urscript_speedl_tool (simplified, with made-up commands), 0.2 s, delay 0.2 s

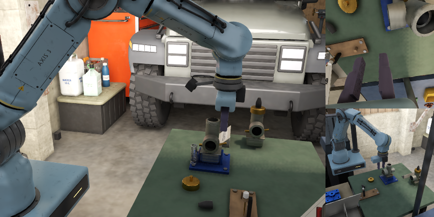R 156 291 718, -1 100 0, 23 0 97, 24. Camera 1300, 0 34 94, 100 0 0

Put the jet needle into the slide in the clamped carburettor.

speedl(in_tool([-0.080, -0.208, 0.052, 0.00, 0.00, 0.00]), a=5)
rq_move(170)
